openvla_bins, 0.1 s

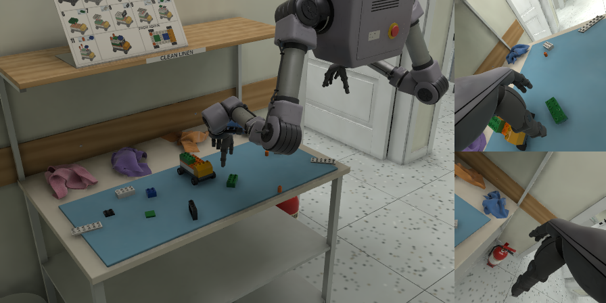R 453 -266 2090, 2 90 44, -60 -34 72, 96, tips 15 -12 123, 26 105 124, 5 106 125, -16 106 122, -40 102 103. L -5 19 1803, 1 90 44, -19 44 -88, 83, tips 15 2 125, 25 -96 125, 5 -96 125, -11 -40 66, -27 -38 59. Base. Camera 935, -1 -90 -44

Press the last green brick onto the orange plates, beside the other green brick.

128 128 128 128 128 128 255 128 128 128 128 128 128 128 128 128 128 128 128 128 128 128 133 134 130 128 128 128 220 128 128 128 128 128 128 128 128 128 128 128 128 128 128 128 128 128 128
